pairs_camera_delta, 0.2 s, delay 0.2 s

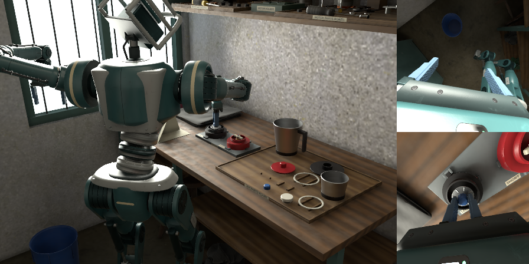R 87 -46 1966, 2 93 37, 16 36 -92, 24. L -629 -130 1683, 2 93 37, 100 0 -8, 110. Base. Camera 779, -3 -93 -38

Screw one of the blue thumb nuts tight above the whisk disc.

R: position x=+0 y=+0 z=+0 rotation rx=+1.3 ry=+45.2 rz=+18.1 grip=-6 | L: position x=+0 y=+0 z=+0 | base forward=+0 left=+0 turn_left=+0.0
